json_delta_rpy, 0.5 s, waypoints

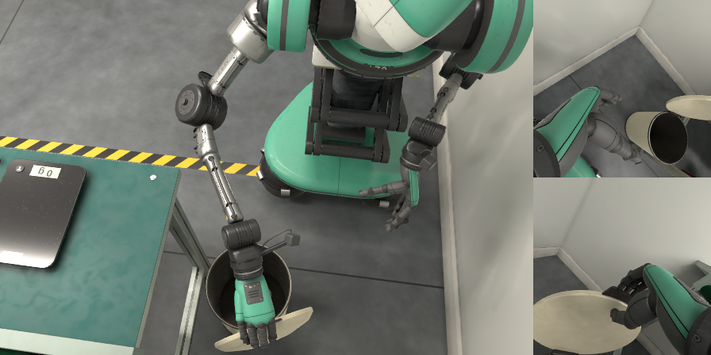R 729 -178 597, 34 12 -93, 88 31 36, 36, tips 15 21 124, 21 72 126, 4 72 125, -12 72 122, -27 75 109. L 427 56 593, 38 -72 -58, -46 -69 55, 96, tips 15 12 123, 21 -106 124, 4 -106 125, -13 -107 122, -28 -104 102. Camera 829 -159 1544, -43 -6 -90, -13 99 0

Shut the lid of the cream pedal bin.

{"right": {"position": {"x": -54.5, "y": -28.2, "z": -3.3}, "rotation": {"roll": 1.8, "pitch": -4.3, "yaw": -1.4}, "grip": 0.40, "thumb": {"thumb_x": 0.0, "thumb_y": -3.0, "thumb_z": 0.0}, "index": {"index_x": 0.0, "index_y": 3.0, "index_z": 0.0}, "middle": {"middle_x": 0.0, "middle_y": 2.0, "middle_z": 0.0}, "ring": {"ring_x": 0.0, "ring_y": 3.3, "ring_z": 0.1}, "little": {"little_x": 0.0, "little_y": 3.0, "little_z": 0.0}}, "left": {"position": {"x": 0.1, "y": 0.0, "z": -0.1}}}
